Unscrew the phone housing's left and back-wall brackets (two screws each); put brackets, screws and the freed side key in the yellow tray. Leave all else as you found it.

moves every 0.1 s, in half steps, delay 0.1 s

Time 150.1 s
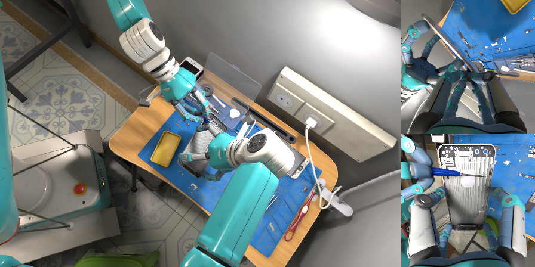C568 R507663303450582527516540410096t500445624i553500624m500554623r444500624e491619230 L506656325559568457436572527004t500509622i508500623m500492623r490500623e438611409

L503502497i488503493r513503493
Li488503493r513503493
Li488503493r513503493
Li488503493r513503493
Li488503493r513503493
Li488503493r514503493
Li488503493r514503493
Li488503493r514503492
L500498497i488503493r514503492
L500500497487486509500i488503493r513503492
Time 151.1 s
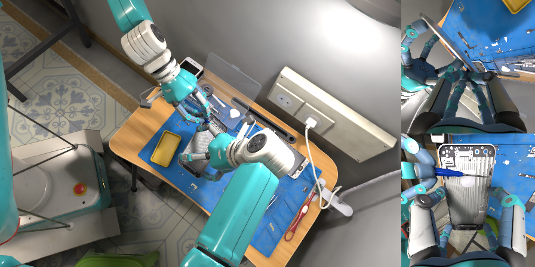C568 R507664303450582527516540410096t500445624i553500624m500554623r444500624e491619230 L506657324559568457436572527004t500509622i509500623m500492623r490500624e438611409

L501500499460454531500t500492496i487503493r514503492
L500498500441426548500t500491495i485503492m500514492r516503491
L499498499434416555500t500490495i484503491m500515491r517503490
L499498499432416553500t500489494i483503490m500516490r518503489e503536494
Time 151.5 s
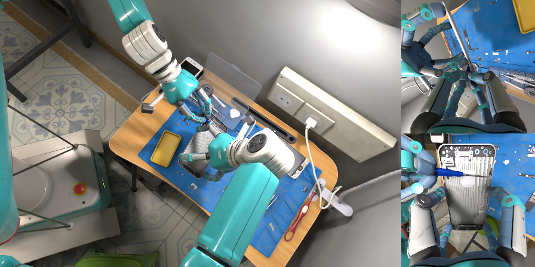C568 R508664303450582527516539409096t500445624i553500624m500554623r444500624e491619230 L506657324558569458421560489003t500509622i509500623m500492623r490500623e438616409

L500500500432416553500i483503490r518503489
L500498500432416553500i483503490r518503489
L500500500431416555500t500490494i483503490r518503489
L499498499431416555500i483503490r518503489
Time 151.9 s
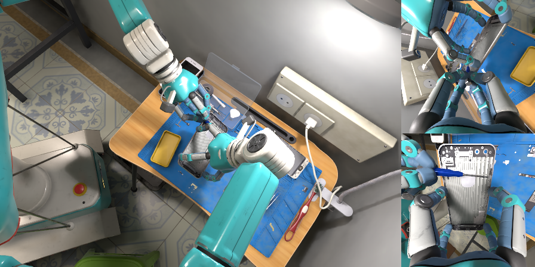C568 R507664303450582527516539409096t500445624i553500624m500554623r444500624e491618230 L506657324556571459436506423003t500508623i508500623m500492623r490500623e439624408

L499498499432416553500i483503490r518503489
L499498499432416553500i483503490r518503489
L500500500432418553500i483503490r518503489
L499500499432418553500i483503490r518503489
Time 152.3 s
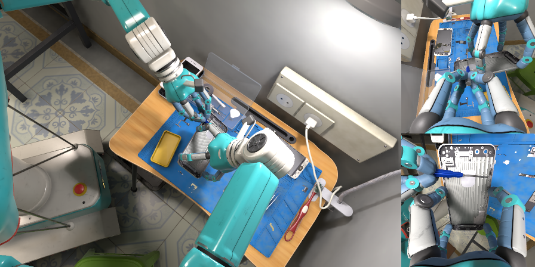C568 R507664303450582527516540409096t500445624i553500624m500554623r444500624e491619230 L506657324554572456500448414003t500508622i508500623m500492623r490500623e438634406

L499498499434416555500i483503490r518503489
L500498497432416556500i483503490r518503489
L500498497432416553500i483503490r518503489
L499498499432416553500i483503490r518503489
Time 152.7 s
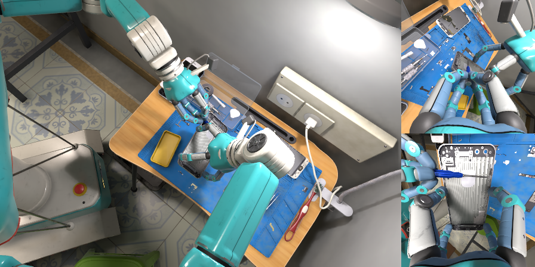C568 R507664303450582527516539409096t500445624i553500624m500554623r444500624e491618230 L506657324553571454565431468003t500508622i508500623m500492623r490500623e437643403

L500498497434416555500i483503490r518503489
L500498497434416555500i483503490r518503489
L500498497432416553500i483503490r518503489
L499498499432416553500i483503490r518503489
